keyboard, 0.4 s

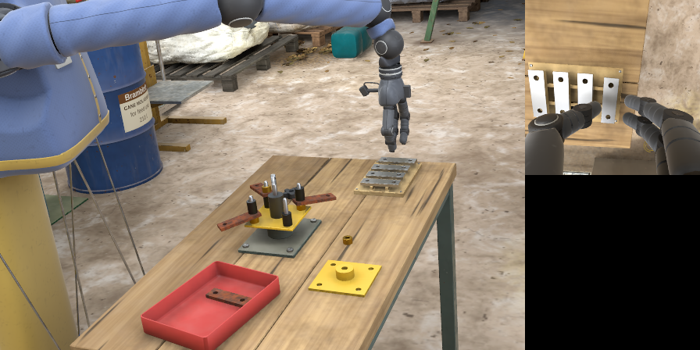R 268 733 1953, 0 100 0, 41 0 91, 35, tips 0 -29 176, 15 28 178, -15 28 178. Base. Camera 816, -5 37 93, 99 12 0

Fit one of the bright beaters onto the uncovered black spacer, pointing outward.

> a1 s2 x1
